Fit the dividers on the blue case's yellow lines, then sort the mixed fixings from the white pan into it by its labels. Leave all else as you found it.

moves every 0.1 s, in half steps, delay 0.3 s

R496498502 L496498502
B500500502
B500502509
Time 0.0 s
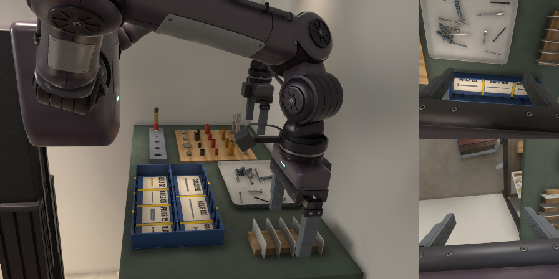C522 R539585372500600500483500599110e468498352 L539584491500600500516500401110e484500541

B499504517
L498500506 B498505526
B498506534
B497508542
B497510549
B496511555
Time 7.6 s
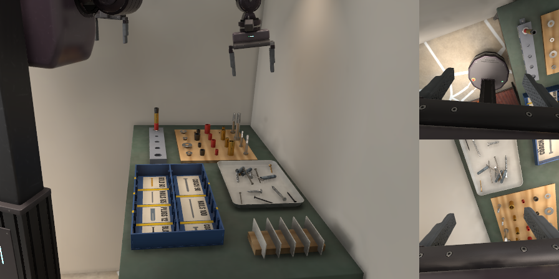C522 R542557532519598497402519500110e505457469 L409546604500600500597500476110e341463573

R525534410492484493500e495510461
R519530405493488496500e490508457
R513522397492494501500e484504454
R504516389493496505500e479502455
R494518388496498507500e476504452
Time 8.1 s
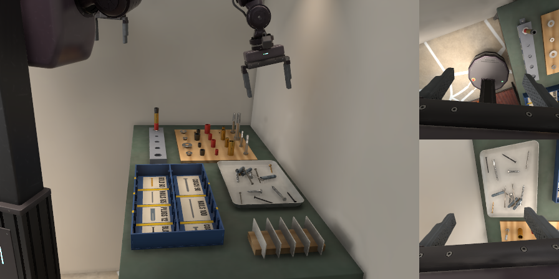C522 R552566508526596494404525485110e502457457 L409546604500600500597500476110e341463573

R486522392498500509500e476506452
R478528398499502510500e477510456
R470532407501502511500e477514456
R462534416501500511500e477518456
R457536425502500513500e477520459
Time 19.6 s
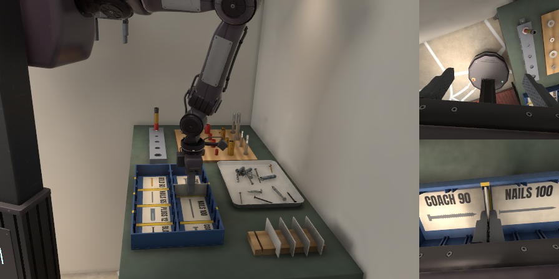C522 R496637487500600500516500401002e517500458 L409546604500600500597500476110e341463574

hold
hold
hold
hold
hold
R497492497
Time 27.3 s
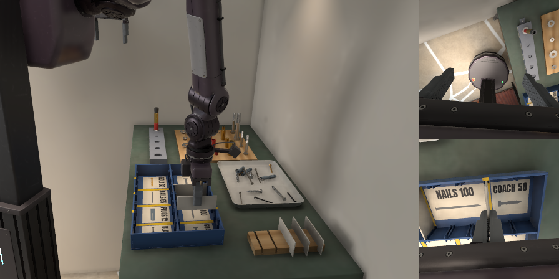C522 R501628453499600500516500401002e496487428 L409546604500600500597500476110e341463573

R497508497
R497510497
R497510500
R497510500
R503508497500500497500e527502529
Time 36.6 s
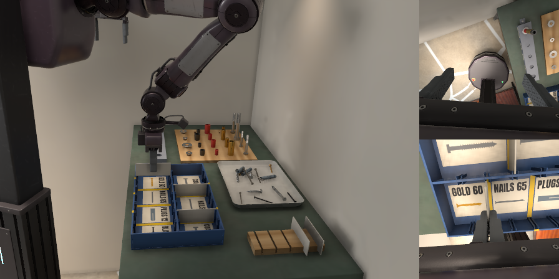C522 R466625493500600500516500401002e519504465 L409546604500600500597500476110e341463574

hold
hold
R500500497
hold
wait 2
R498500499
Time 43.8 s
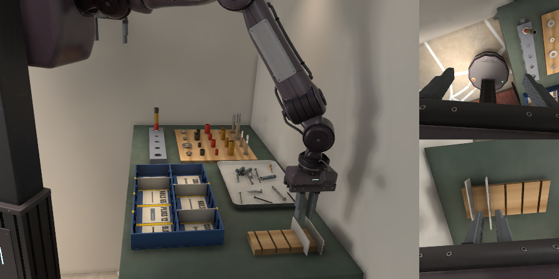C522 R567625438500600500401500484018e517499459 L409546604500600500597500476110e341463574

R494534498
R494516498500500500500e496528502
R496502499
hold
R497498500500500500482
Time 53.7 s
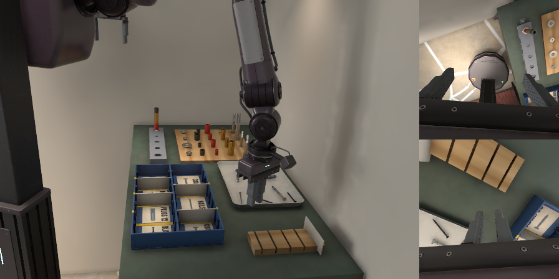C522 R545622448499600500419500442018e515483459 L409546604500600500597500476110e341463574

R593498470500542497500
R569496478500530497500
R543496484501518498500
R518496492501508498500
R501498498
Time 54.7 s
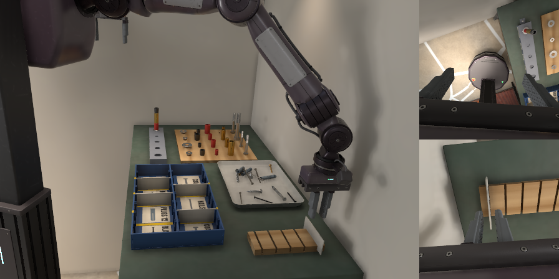C522 R576622439500600500401500483018e518502461 L409546604500600500597500476110e341463574

R496496499
hold
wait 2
R498516499
R500536500
R499548502
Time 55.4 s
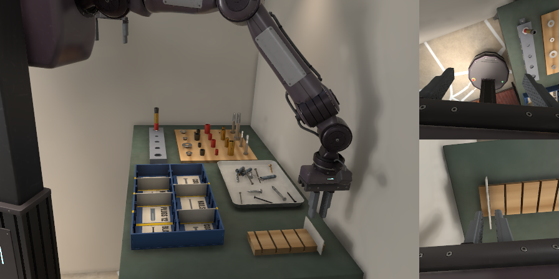C522 R576622439500600500401500483018e518501461 L409546604500600500597500476110e341463574

R497550500
R494546498
R495534496
R494516498
hold
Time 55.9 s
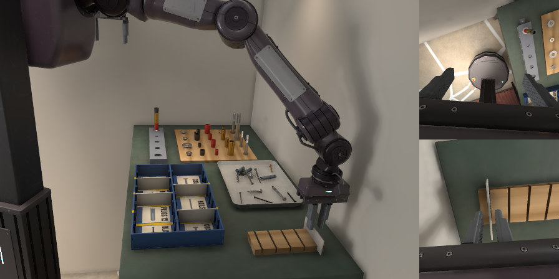C522 R576634440499600500401499483018e516519463 L409546604500600500597500476110e341463574

hold
R499496502498500499482
hold
hold
hold
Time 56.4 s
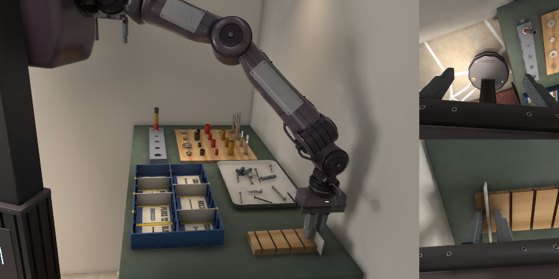C522 R576637439500600500401500483018e515522463 L409546604500600500597500476110e341463574

hold
hold
R496498499
hold
hold
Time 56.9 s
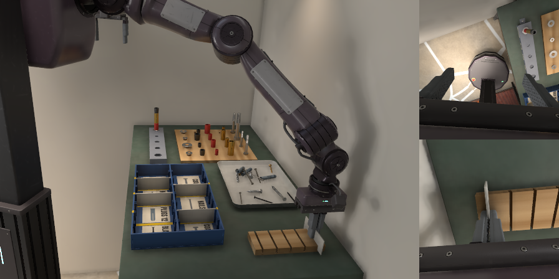C522 R576637439500600500401500483002e515522463 L409546604500600500597500476110e341463574

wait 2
R497474500
R497448500e519426506
R492428501500498500500
R472426502502490501500
R431450503502474501500
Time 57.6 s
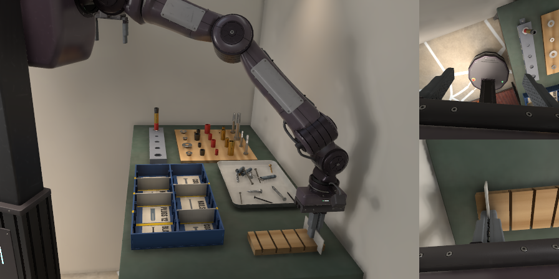C522 R576632439500600500401500484002e517514464 L409546604500600500597500476110e341463574

R393480507499456502500
R373494511499446502500
R369498513502442501500
R366500513502442501500
R366500513502442501500
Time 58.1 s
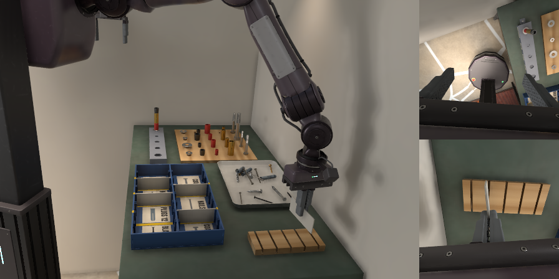C522 R559621441500600499408500460002e516487459 L409546604500600500597500476110e341463574

R366500510502442501500
R366498510502442501500
R366498510500442500500
R367500509500442500500
R367500509500442500500
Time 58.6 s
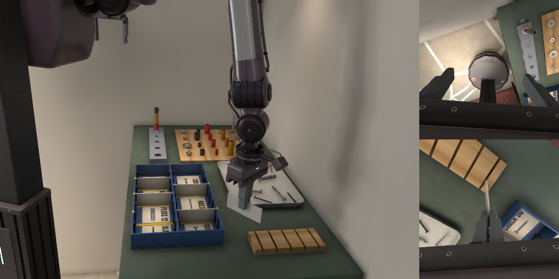C522 R523621444500600500444500417002e514478461 L409546604500600500597500476110e341463574

R370498511502442501500
R379498511502448501500
R394502508500454500500
R427514505500468500500
R459526501500482500500
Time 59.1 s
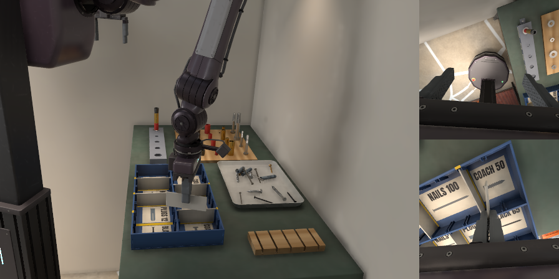C522 R484621448500600500500500400002e516485463 L409546604500600500597500476110e341463574

R483520498
hold
R498500499
hold
hold
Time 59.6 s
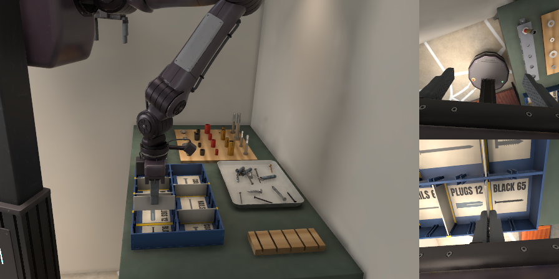C522 R474625449500600500516500401002e518495462 L409546604500600500597500476110e341463574

R496500499
R494504498
R497508497
R497512497
R497498497
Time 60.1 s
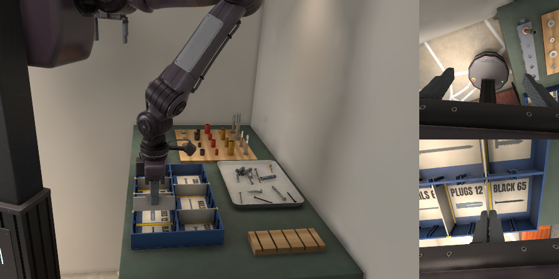C522 R474625449500600500516500401002e518496462 L409546604500600500597500476110e341463574

hold
R496494499
hold
hold
hold
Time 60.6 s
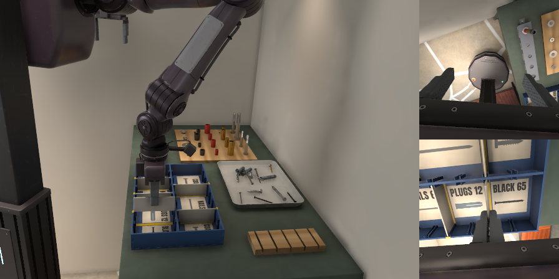C522 R474625449500600500516500401002e518496462 L409546604500600500597500476110e341463574

hold
R497502497
R497504497
R496510499
R496514499
R496498499
hold
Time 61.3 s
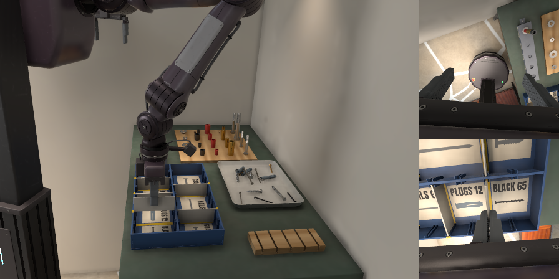C522 R474626449500600500516500401002e518496462 L409546604500600500597500476110e341463574

hold
R497498497
hold
hold
R501496498500500497500
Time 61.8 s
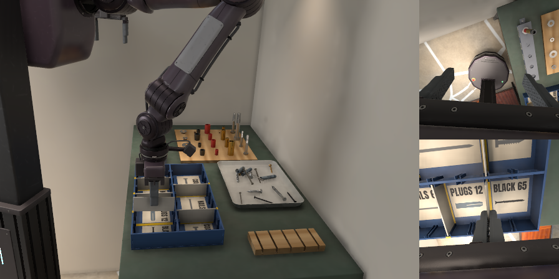C522 R473626449500600500516500401002e518496462 L409546604500600500597500476110e341463574

R503494497501500493500
R500494497
hold
hold
hold
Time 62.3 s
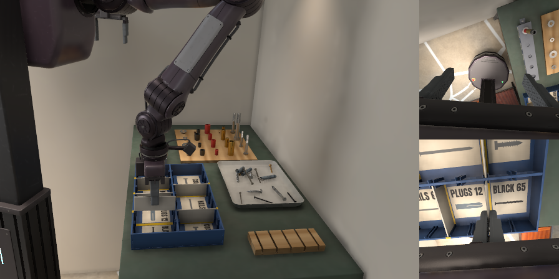C522 R474625449503600500516500401002e518496462 L409546604500600500597500476110e341463574

hold
hold
R498500499
hold
R497500500
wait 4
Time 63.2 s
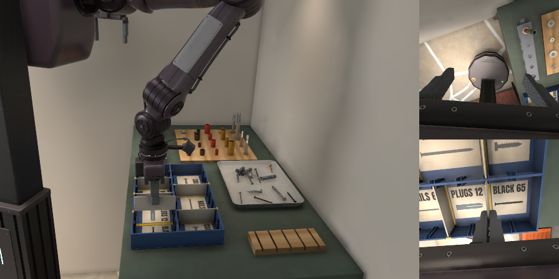C522 R474625449503600500516500401002e518496462 L409546604500600500597500476110e341463574

hold
R497502497
R497506497
R497510497
R497510497
R497510500
R497510500
R497510497
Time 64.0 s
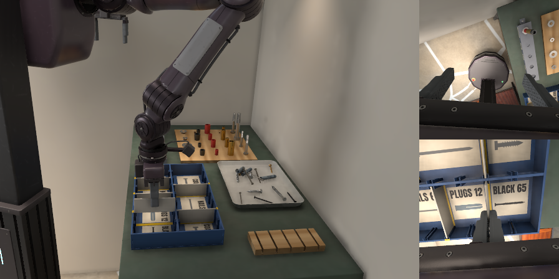C522 R474627449503600500516500401002e518498462 L409546604500600500597500476110e341463574

R497510497
R497510497
R497510500
R498510499
R498510499
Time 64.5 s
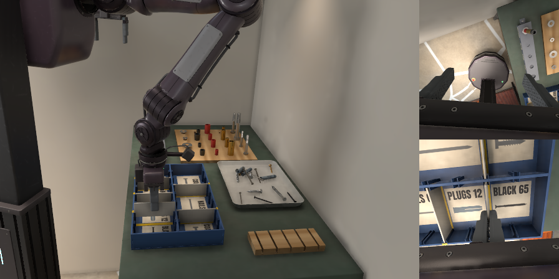C522 R474630449503600500516500401002e518501462 L409546604500600500597500476110e341463574

R497510497
R497510497
R498510499
R498510499
R497510497
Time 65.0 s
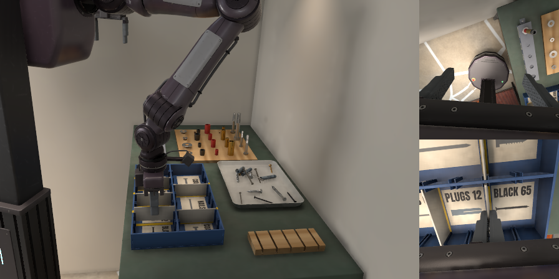C522 R474633449503600500516500401002e518504462 L409546604500600500597500476110e341463574

R496510499
R498508499
R498506499
hold
R498500499
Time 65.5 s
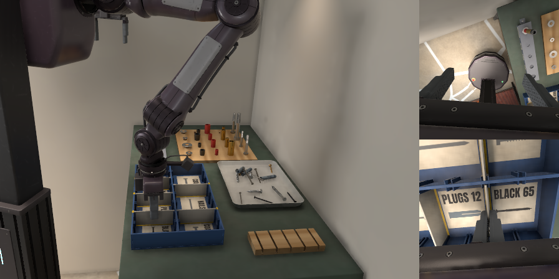C522 R474636449503600500516500401002e518507462 L409546604500600500597500476110e341463574

hold
hold
hold
hold
hold
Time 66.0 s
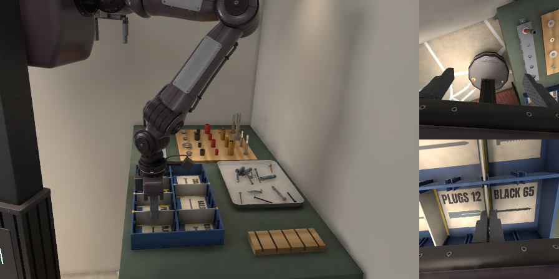C522 R474636449503600500516500401002e518507462 L409546604500600500597500476110e342463574

R498500499500500500516
hold
hold
hold
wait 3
R497484497
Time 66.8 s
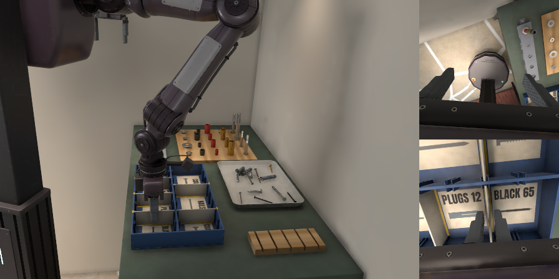C522 R474636449503600500516500401018e518507462 L409546604500600500597500476110e341463574

R498462499502500501495
R513448506502506501500
R538444517500518500500
R570460532500532500500
R597482545501546498500
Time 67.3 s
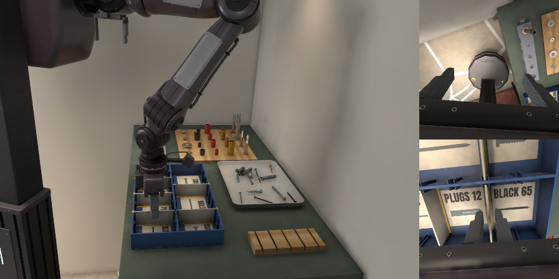C522 R474631449502600501515500401018e518499462 L409546604500600500597500476110e341463574

R611496549503552497500
R615500550503552497500
R615500550504554495500
R612498551504554495500
R611498552504552495500
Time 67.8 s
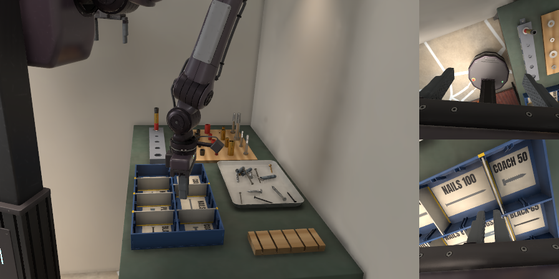C522 R502624462504600501473502404013e515480462 L409546604500600500597500476110e341463574

R614498552504552495500
R614500552504554495500
R612500551505554497500
R612498551507552495500
R612498551507552495500
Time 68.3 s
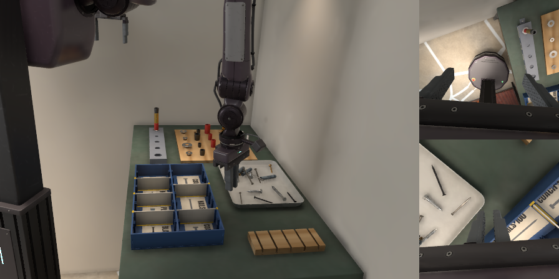C522 R531624475508600501433506426013e515481461 L409546604500600500597500476110e341463574

R604498548505550497500
R592498543505544497500
R573498532505534497500
R551498521503524497500
R529496512501514498500
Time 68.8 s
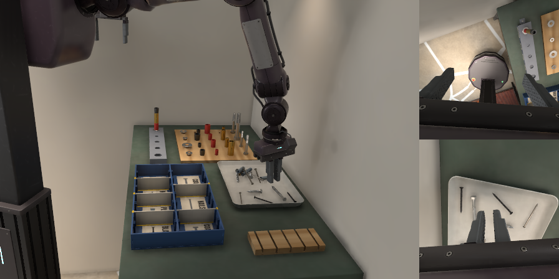C522 R565624490512599502405512471013e518494463 L409546604500600500597500476110e341463574

hold
R498498499
R497498497
hold
hold
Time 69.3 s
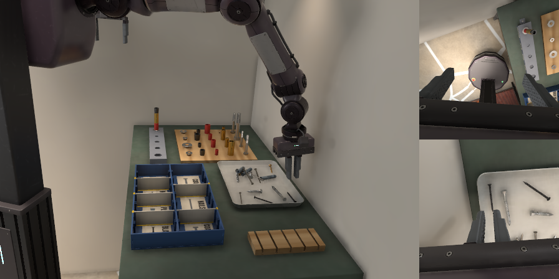C522 R572624494512599502402513483013e519499465 L409546604500600500597500476110e341463574

hold
hold
R497496497
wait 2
R498500499501500498503
R500516494500500497500
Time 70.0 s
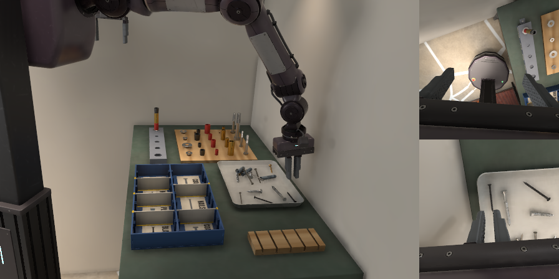C522 R572624493513599502402513483013e519499465 L409546604500600500597500476110e341463574

R501534490500498497500
R502548489501498496500
R502554489500498494496
R499548492
R498536496
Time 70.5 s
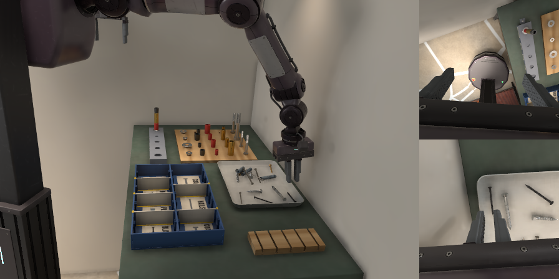C522 R573630492514599502403515482016e519504466 L409546604500600500597500476110e341463574

R497522497501500498500
R497514497
R497506497
hold
hold
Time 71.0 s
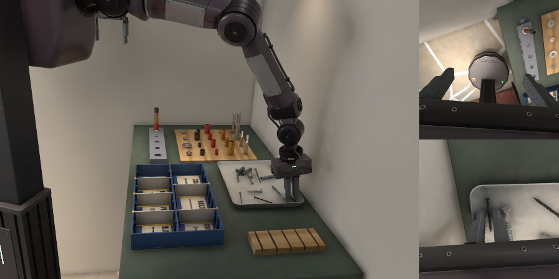C522 R574641491516599502403517481012e518512468 L409546604500600500597500476110e341463574

R496502499500500500488
hold
hold
hold
R498502499
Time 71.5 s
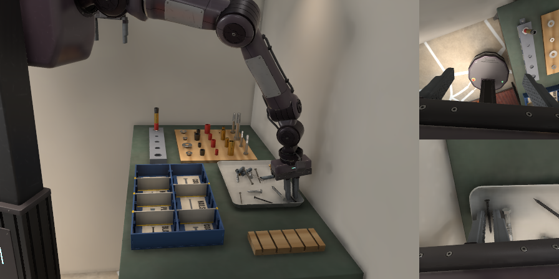C522 R574641491517599503403517482012e518512468 L409546604500600500597500476110e341463574

hold
hold
hold
R498478499
R498452499
R494428498
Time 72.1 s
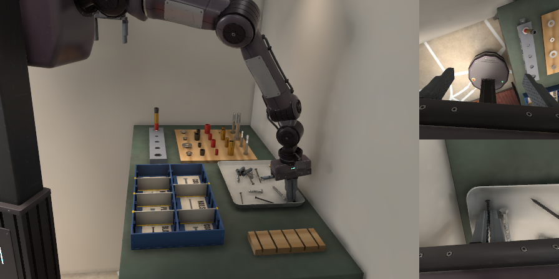C522 R573641491517599503403517481003e518513469 L409546604500600500597500476110e341463574

R479420490
R444438470500500503500
R409466449499500504500e488434474
R391488442500500506500
R385496440499500507500
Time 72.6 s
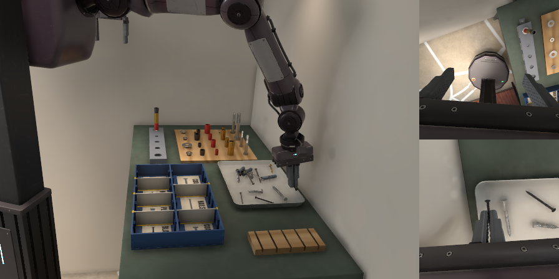C522 R571626490517599503403517482003e518494463 L409546604500600500597500476110e341463574

R384500435499500507500
R384500438500502506500
R384498438499502507500
R384498438499500507500
R385498437500500506500
